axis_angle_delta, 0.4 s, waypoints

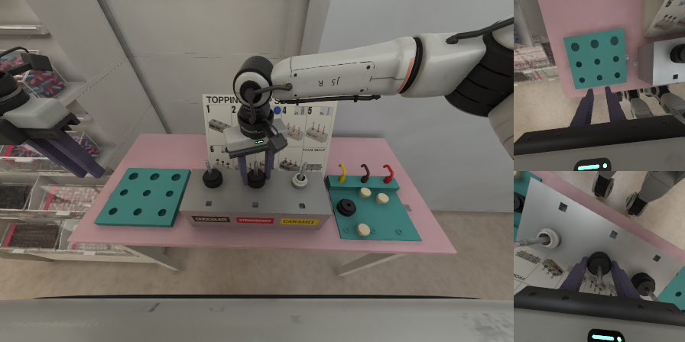R 428 2 126, -1 0 -100, -30 95 0, 54. L 385 384 207, 0 0 -100, -3 -100 0, 28. Base. Head 0 52. Camera 145 0 515, 61 0 -79, 0 -100 0

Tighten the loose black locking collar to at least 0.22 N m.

right position: 0.1 0.0 0.0; rotation: -0.01 0.00 -1.00 50.9; gripper: 4.4
left position: 0.0 0.0 0.0
head: 0.1 0.0
